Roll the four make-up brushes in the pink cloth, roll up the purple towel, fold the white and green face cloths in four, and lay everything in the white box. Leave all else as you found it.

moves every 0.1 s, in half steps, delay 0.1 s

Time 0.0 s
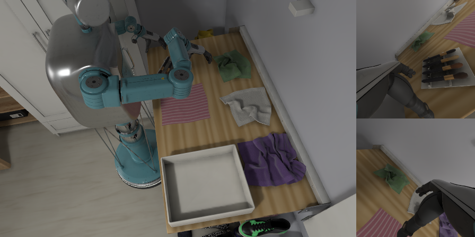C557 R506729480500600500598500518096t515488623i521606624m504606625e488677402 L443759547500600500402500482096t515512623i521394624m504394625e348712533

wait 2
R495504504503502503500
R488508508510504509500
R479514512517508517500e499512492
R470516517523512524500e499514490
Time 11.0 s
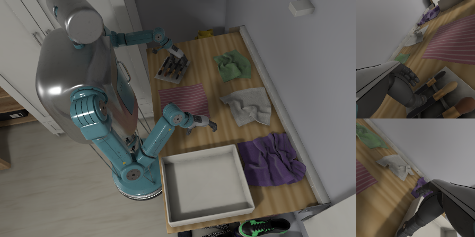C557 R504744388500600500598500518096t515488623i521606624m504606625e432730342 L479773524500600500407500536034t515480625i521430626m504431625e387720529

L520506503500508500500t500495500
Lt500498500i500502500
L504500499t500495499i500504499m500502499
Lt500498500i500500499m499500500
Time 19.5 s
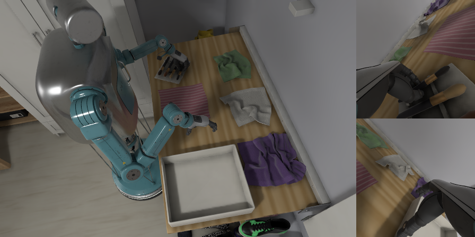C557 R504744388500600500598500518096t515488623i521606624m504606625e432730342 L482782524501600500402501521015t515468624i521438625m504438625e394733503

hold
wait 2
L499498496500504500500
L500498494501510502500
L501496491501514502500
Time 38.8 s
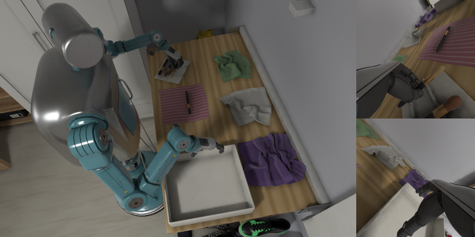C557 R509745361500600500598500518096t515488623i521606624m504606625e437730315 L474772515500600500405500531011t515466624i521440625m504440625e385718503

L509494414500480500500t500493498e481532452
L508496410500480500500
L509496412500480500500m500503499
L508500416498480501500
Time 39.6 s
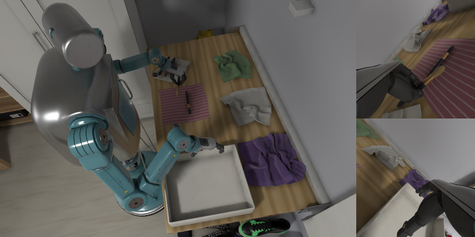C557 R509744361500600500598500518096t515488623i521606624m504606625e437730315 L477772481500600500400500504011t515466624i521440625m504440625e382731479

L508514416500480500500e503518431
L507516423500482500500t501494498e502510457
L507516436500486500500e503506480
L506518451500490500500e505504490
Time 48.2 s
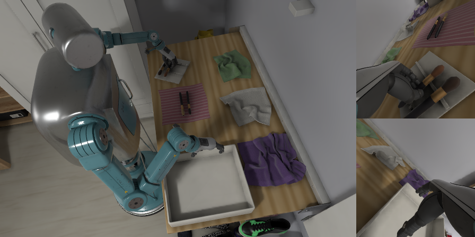C557 R509745361500600500598500518096t515488623i521606624m504606625e437730315 L463779531494600503408493539011t515466624i521439625m504439625e383706514

L501468497t500493498i500504499m500502499
L502472493
L502480489
L506486476499496498500
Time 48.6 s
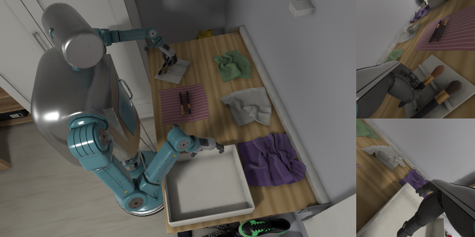C557 R509745361500600500598500518096t515488623i521606624m504606625e437730315 L463773530494600503408493539012t515466624i521439625m504439625e381704516

L512486462499492496500t501494498
L516490445496488495500
L521490433496484495500
L524494424498484494500
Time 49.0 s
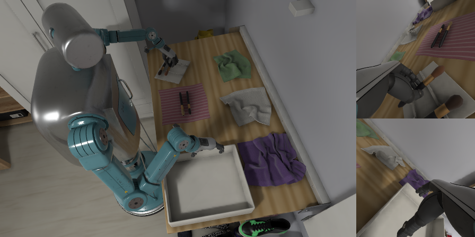C557 R509745361500600500598500518096t515488623i521606624m504606625e437730315 L466771521496600501406496533012t515466624i521439625m504439625e378705514

L526494418498482494500t501492498m500503499e494534470
L525496417499482496500t501491498i500505499e499544462
L525496417499482496500
L525496423499484496500i500506498m500504499
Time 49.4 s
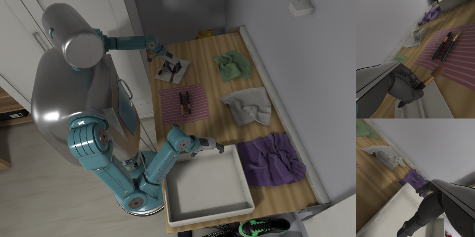C557 R509745361500600500598500518096t515488623i521606624m504606625e437730315 L471770505499600500402499520012t515466624i521439625m504439625e378713507

L525498427499486498500t500493498
L525502427500486500500t500494498i499504498m500503499
L525504423500484500500t500495499i499503499m500502499
L527506420500484500500t500496499i500502500
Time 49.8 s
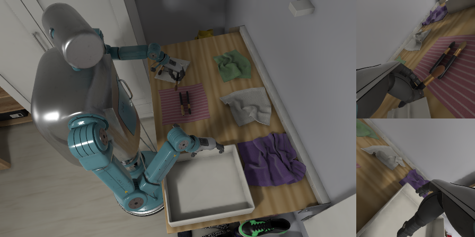C557 R509744361500600500598500518096t515488623i521606624m504606625e437730315 L476770489500600500400500510012t515466624i521440625m504439625e382722496

L526508418500484500500
L525508423499486498500m500501500
L523510428499488498500t500496499i500502499
L520512438500490500500t500497499
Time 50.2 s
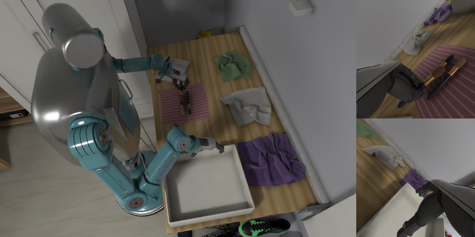C557 R509745361500600500598500518096t515488623i521606624m504606625e437730315 L483772471500600500400500498012t515467624i522439625m504439626e387730483

L517512447500490500500t500498499i500501499
L511514464
L505514477500498500500t500497499
L503516486t500493498i499503499m500502499
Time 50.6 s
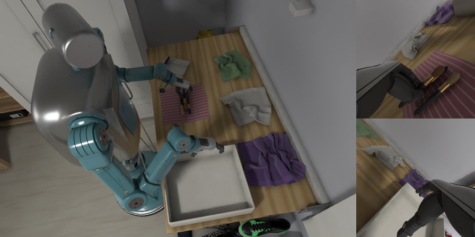C557 R509745361500600500598500518096t515488623i521606624m504606625e437730315 L485774463500600500400500493013t515467624i522439625m504439626e390733475

L502518489t501491498i499505499m500503499
L502520493t501490498i499506499
L501520496
L499518498t501492498
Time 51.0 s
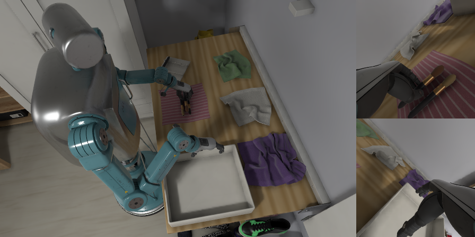C557 R509745361500600500598500518096t515488623i521606624m504606625e437730315 L486779461500600500400500493011t515466624i521439625m504439626e390734473

L499512498t500495499i500504499
Lt500496499i500503499
L500502500t500497499i500502499m500502499
Lt500498499i500501499m500501499
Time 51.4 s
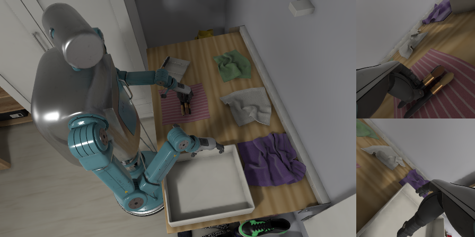C557 R509745361500600500598500518096t515488623i521606624m504606625e437730315 L486780460500600500400500493012t515466625i521439625m504439625e390734472

Lt500498499
hold
Lt500499500i500501500m500501500
L498498501t500499500i500500501m500500501
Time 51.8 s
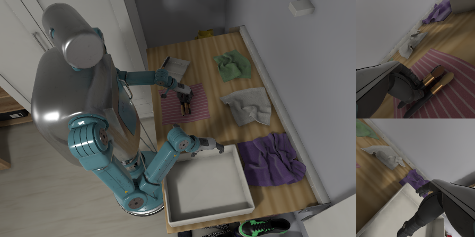C557 R509745361500600500598500518096t515488623i521606624m504606625e437730315 L486780460500600500400500493013t515467624i521439625m504439625e390734472

Lt500501500i500499500m500499500
L498500501t500502500i500498500m500498500
Lt500503500i500497500m500497500
Lt500504500i500497500m500497500
